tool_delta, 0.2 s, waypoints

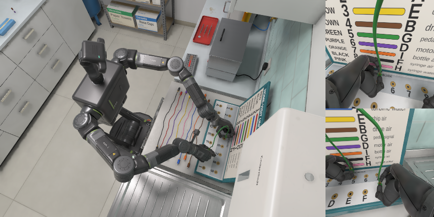R 194 1122 267, 44 80 40, 70 -4 -71, 2, tips 15 34 107, 19 57 108, 7 45 62, -10 44 56, -22 42 50. L 294 1122 334, 10 81 -58, -99 3 -13, 1, tips 16 -35 106, 24 -57 108, 6 -46 62, -10 -43 56, -22 -42 51. Base. Camera 1222, -6 90 43, 100 7 0

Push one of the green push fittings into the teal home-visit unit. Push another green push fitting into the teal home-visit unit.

R498500508499508500498t503512493i503488492m500500500l501500500 L493500506501500500499t504489494i497511492m500500500r500500499l500500499 B500501500
